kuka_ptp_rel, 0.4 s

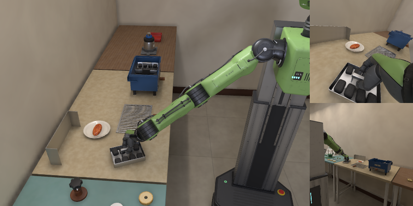R joints 29 48 44 -88 123, 387 -706 51, 17 -26 -95, -84 -55 0, 15, tips 15 32 125, 24 62 126, 6 62 125, -10 40 66. Torso joints 761. Base. Camera 1227 -348 945, -79 -21 -57, -25 97 -1

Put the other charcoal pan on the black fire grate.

GRIP(1.2)
SET_thumb({thumb_x 0.6, thumb_y 9.0, thumb_z -2.7})
SET_index({index_x -0.5, index_y -5.6, index_z -1.8})
SET_middle({middle_x 0.0, middle_y -4.2, middle_z -1.6})
SET_ring({ring_x 0.0, ring_y 0.0, ring_z -1.5})
